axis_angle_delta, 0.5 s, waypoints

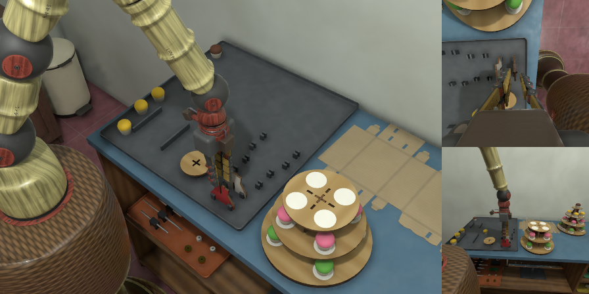R 385 -251 919, 0 0 -100, -100 -4 0, 22. Base. Camera -144 -846 1899, 45 50 -74, 68 -73 -7

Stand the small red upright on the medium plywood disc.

position: 0.2 -0.2 -6.8; rotation: -0.96 -0.29 0.04 0.4
base: 0.0 0.0 0.0
